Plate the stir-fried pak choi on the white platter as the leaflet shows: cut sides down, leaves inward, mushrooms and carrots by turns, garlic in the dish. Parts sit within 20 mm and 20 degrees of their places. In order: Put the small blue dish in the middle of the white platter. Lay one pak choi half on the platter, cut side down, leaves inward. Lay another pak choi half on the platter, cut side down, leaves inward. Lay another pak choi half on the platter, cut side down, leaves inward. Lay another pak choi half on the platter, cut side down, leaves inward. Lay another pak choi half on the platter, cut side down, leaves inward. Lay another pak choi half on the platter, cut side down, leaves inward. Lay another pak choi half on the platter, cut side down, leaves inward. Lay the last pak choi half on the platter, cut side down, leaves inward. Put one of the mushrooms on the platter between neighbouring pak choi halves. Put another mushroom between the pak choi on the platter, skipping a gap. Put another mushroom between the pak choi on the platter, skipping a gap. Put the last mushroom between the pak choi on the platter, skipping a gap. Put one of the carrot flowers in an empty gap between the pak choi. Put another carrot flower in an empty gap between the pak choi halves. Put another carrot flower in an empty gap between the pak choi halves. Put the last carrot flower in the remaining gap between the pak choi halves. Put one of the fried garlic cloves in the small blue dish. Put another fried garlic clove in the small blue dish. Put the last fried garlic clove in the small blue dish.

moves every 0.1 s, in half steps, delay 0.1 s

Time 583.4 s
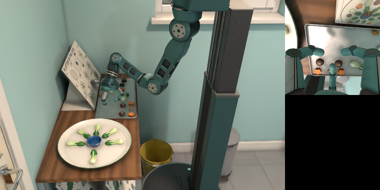C533 R456722578492600502544501590048t500468636i528516636m473516636e519682554

R548502592497540490500
R548504592496540493500
R547506591497540495500
R543508579500534496500
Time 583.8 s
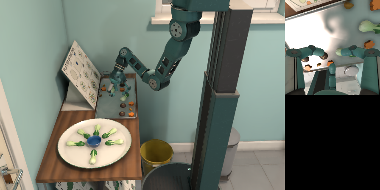C533 R467723598498600500569501573048t500468636i528516636m473516636e522681561

R532508560501526497500
R519506533
R504500511502504499500
hold
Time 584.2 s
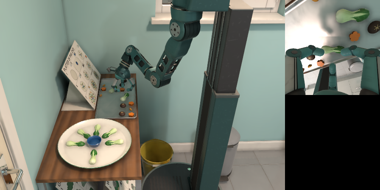C533 R472724609500600500579500561048t500468636i528516636m473516636e524680567

R499500498
hold
hold
R500530500500502500500
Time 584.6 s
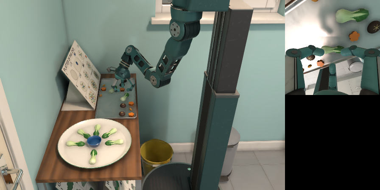C533 R472724609500600500579500561048t500468636i528516636m473516636e524680566

R497560499
R499562498498502501500
R500546500
R500530500
